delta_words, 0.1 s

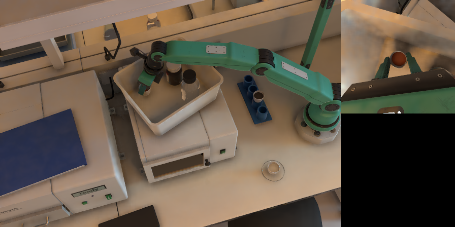R -189 1204 839, -34 94 2, 38 12 92, 44. Camera 1478, -7 86 51, 100 8 0

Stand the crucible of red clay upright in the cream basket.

R down 4 close 4
